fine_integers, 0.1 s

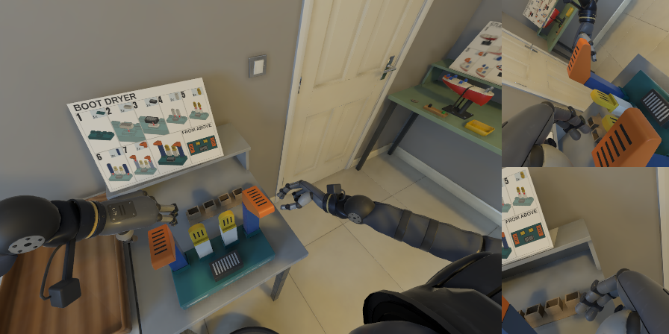R 452 -249 191, 22 78 -58, 96 -28 0, 28, tips 15 25 125, 24 68 126, 6 68 125, -10 40 66, -22 39 60. L 407 109 315, 27 2 -96, -19 98 -3, 70, tips 16 -4 124, 23 -89 125, 6 -89 125, -10 -40 66, -21 -39 60. Base. Camera 126 -27 750, 65 -22 -73, -33 -94 0
45186,-24931,19069,-19087,-14316,-9818,2770,1492,2533,12461,2350,6817,12590,594,6790,12541,-1011,4024,6644,-2158,3925,6005,40683,10862,31542,-2845,28494,-60,6981,1561,-413,12420,2308,-8892,12524,565,-8895,12503,-986,-4005,6627,-2124,-3920,5983,0,0,0

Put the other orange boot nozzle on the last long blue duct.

45181,-24922,19079,-19092,-14320,-9816,2816,1478,2546,12460,2292,6779,12585,610,6728,12541,-1016,4022,6650,-2089,3936,5931,40794,11928,32679,-5345,28765,-1397,7024,1482,-385,12439,2263,-8846,12476,519,-8870,12488,-989,-4008,6649,-2063,-3926,5992,0,-1,3
